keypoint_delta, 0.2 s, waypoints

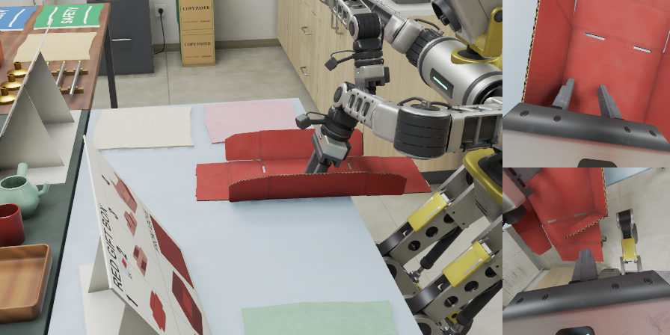R 280 631 1413, 10 94 -32, -4 33 94, 0. L 128 722 1273, -38 92 -3, -7 0 100, 45. Base. Camera 739, 0 48 88, 100 1 0

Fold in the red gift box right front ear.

R499501500500500499500499499 L500506500501502505501502496
